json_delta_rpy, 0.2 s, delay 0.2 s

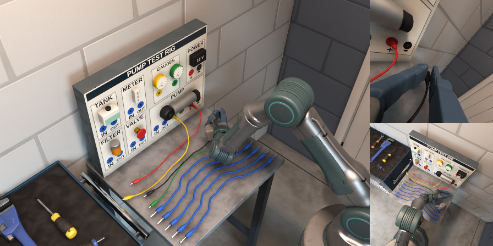R 679 -60 960, 69 -70 -19, -65 -72 25, 9. Base. Camera -78 804 2057, 53 -47 -71, -67 -75 0

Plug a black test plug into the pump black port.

{"arm": {"position": {"x": 20.4, "y": -0.9, "z": 4.9}, "rotation": {"roll": -0.5, "pitch": 1.8, "yaw": 10.2}, "grip": 0.00}}
